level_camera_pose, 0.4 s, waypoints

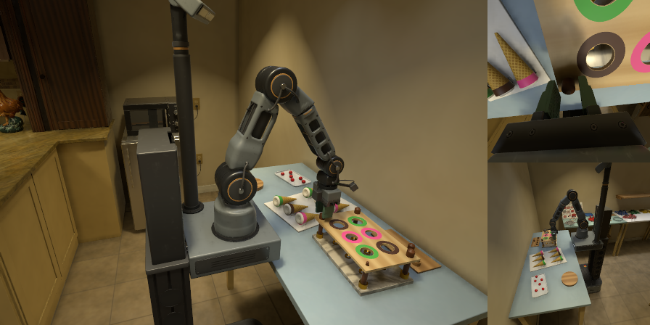R 296 539 881, 1 100 0, 32 0 -95, 32. Base. Camera 1522, 0 37 93, 100 -1 0
R574635470501600500532500405032 B500500500

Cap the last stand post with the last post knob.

R591627467506600500517499401032
